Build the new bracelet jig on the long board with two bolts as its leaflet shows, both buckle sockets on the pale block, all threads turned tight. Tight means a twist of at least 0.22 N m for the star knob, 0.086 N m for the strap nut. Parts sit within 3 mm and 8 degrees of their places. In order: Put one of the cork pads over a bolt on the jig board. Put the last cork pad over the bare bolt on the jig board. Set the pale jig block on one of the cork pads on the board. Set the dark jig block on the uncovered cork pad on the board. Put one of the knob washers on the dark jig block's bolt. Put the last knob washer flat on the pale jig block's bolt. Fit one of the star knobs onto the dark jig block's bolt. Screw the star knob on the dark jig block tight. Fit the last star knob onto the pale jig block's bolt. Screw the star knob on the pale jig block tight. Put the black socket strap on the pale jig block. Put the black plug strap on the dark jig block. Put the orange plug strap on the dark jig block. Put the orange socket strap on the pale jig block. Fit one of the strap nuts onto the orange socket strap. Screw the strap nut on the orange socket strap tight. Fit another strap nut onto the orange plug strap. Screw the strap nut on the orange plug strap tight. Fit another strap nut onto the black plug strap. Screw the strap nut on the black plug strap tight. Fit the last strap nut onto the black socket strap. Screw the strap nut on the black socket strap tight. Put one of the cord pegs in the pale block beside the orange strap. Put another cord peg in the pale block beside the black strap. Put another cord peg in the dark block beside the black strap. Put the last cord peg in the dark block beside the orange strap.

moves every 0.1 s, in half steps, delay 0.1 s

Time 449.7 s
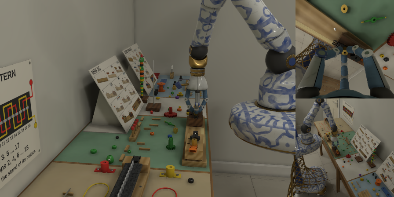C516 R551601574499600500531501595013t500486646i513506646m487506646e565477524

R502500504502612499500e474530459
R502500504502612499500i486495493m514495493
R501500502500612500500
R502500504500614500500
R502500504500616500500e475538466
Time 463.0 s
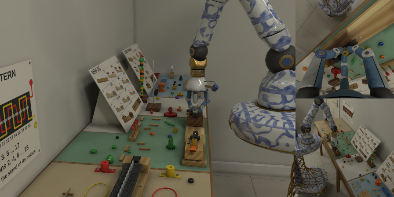C516 R551602575500600500400500497011t500487645i513506646m488505645e574470539

R498498501500602500500
R498498501501602502500
R498498501501602502500
R496498502500602500500e477516466
R497500504500600500500i472492482m521486484
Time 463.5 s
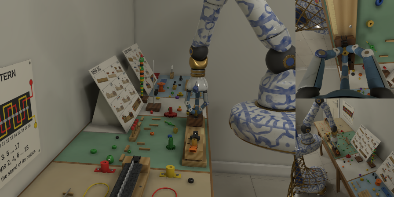C516 R551602574500600500442500582011t500488645i514502646m490509645e568473531

R497498504500586500500
R499498503500570500500t500518490i472496484m520485485
R499500503501552502500
R500498504501538502500i472498484m520484485
R500498504500522500500
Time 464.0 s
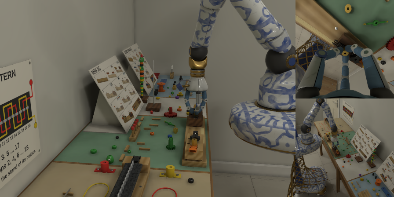C516 R551602574499600500507500600011t500488645i514502645m489509645e565476526

hold
Ri472499484m520483484
Rt501517490
R500498504500500500500i472500485m519483485
R502498504500508500500e494506492
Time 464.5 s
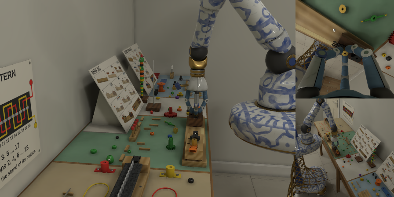C516 R550602574500600500514500599011t500487645i513503645m488508645e565476526

R502500504502518499500m521483484e492508488
R502500504502522499500
R502498504500522500500
R502498504500522500500
R502500504500522500500t501517490i472500484m521483483
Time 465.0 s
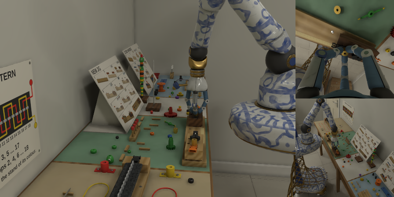C516 R550602574500600500531500595011t500488645i513504645m487507646e563478523

R502500504500522500500
R502498504500522500500
R504498503500522500500t501517490m522482482
R504500503500522500500t501519489i475493484
R499500503500522500500t500521488i490485492m522483482
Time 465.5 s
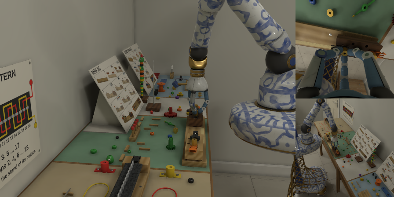C516 R551602574499600500551501586011t500487645i494512638m488505644e563479521

R497500508502524499500i498484494m521494487
R501498511502522499500t500516491i502486499m517502493
R500500509500522500500t500515492i504488500m515503494e491510491
R500500509500522500500t500513493i505489501m513504496
R500500509502522499500t500510495i508491503m509507498
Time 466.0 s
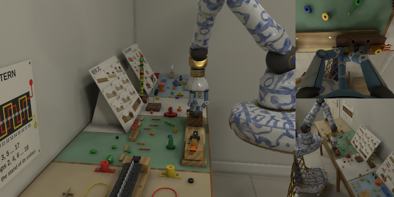C516 R551602573500600499568501573007t500489645i490507635m492492640e561481519

R501500511502522499500t500507497i512494506m505509501
R498500510500522500500t500505498i514495507m502510502
R498502510501522502500t500503498i516496507m500512503
R499502512503522501500t500502499i517497508m499512504
R498502510502522499500t500502499i517497508m498512504
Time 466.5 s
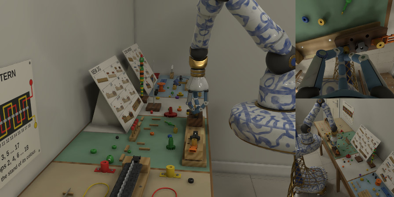C516 R551602573499600500583501556007t500487646i492508637m491495642e560482517

R496502511500522500500
R498502510500522500500t500504498i515496506m503506500
R497504508502522499500t500505498i514495507m505504499
R496504506502520499500t500507497i512494506m507502498
R499504507500520500500t500509496i509492504m510500496
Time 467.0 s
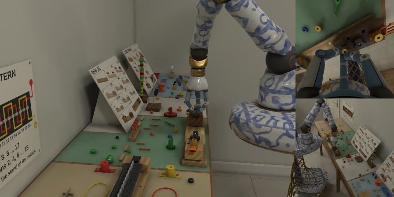C516 R551602574500600500593500537011t500485647i495510638m487502645e559484515

R499506507500522500500
R499506507500520500500
R498506505500512500500
hold
hold
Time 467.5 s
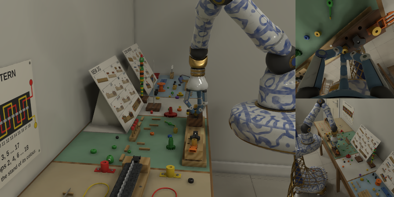C516 R551601574500600499598500521010t500485647i496510639m488503645e558485514

R499504507503496501500t500507497i503498502m507499497
R499500507503492501500t500502499i502498501m502500499e497502499
R499496507500488500500t500499500i501500500m499500500
R500492504500486500500t500498500i502500500m499500500
R500486504500488500500t500498500i503500500m500501499
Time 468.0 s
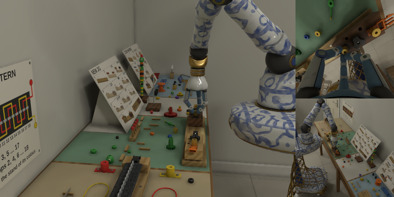C516 R551601575499600500596500527014t500484647i495512639m485504646e559484514

R501484502t500498500i503501501m500501499
R502492499499496498500t500495500i507502502m497503500
R502498499i512500505m497504501
Rt500498499i515499506m498504501
Ri513499505m499504500
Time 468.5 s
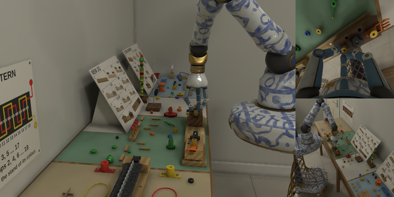C516 R551598575500600500595500532019t500479647i505512642m483507646e560483514

R500498500t500499499i510500503m498503500
R500484500t500498500i507501502m497503501
R497472499500496500500i505501501
R490480494500478500500
R481496489500458500500t500499500
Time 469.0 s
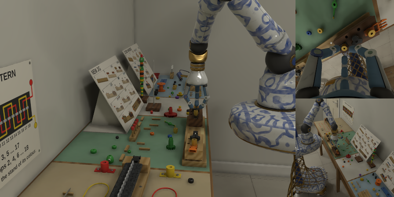C516 R550595575500600500594500535028t500478646i518512646m480511647e563480512

R474504483500440500500
R471508481500428500500i501500500
R468508480500424500500e506494508
R466508481500424500500e503496507
R466510481498424501500e502496513
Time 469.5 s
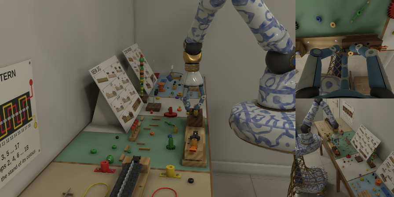C516 R542596570500600500555500584030t500477646i520512646m480511647e565478514

R465514483498424501500
R464520486500424500500
R463524487501428502500
R466526490499434503500
R474526492498446501500
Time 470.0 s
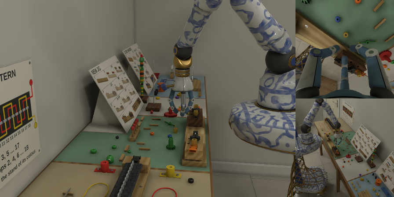C516 R532602566500600500486500599030t500477646i520512646m480511647e562480519

R485526496500470500500
R496524500500490500500
R500514500
R500504500
hold
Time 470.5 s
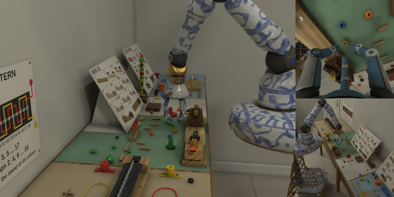C516 R530607565500600500466500594030t500477646i520512646m480511647e559482522

hold
hold
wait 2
R496512497500484500500
R493524495500466500500e486512509
R494528496500466500500
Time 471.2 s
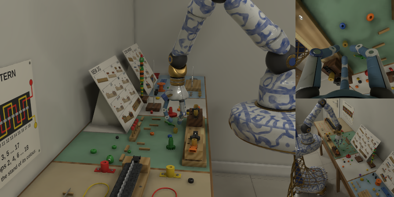C516 R529610564500600500455500589030t500477646i520512646m480511647e557483523

R496528495501472502500
R498526496501484502500
R501524497
R500520500
R500518500
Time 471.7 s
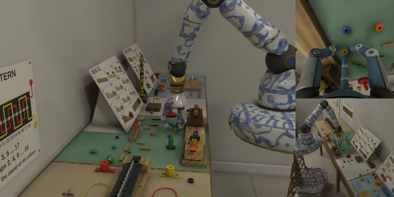C516 R528617564500600500443499582030t500477646i520512646m480511647e554487526

hold
R500502500
hold
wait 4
Rt500505500i496497500m506497499
Rt500511500i491495500m510494499
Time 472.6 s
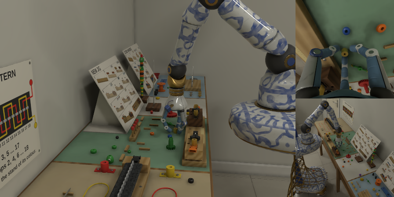C516 R528619564499600500444499583029t500478646i519511646m481511647e553488526

Rt500511500i490494500m510495500
Rt500503499i495497498m505497498
Rt500507495i489494493m511494493
Rt500513492i482490488m518489487
Rt500515492i482490489m519490488
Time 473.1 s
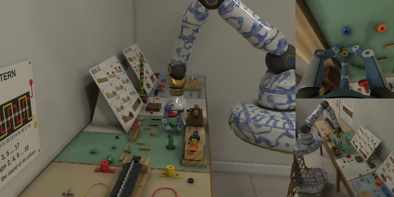C516 R528619564499600500444499583012t500486645i513507645m488506645e553488526

Rm518490489
hold
Rm517490489
Rt500513493
R500490500
R500474500
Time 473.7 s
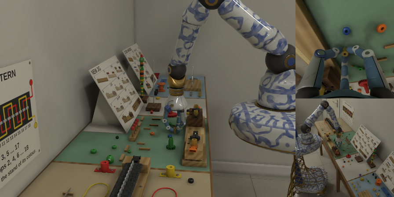C516 R528618564499600500444499583012t500486645i513507645m488506645e554487526

R502456499500498500500
R502436495
R510432471499490498500
R521444432499478498500
R528456407500468500500e571456448
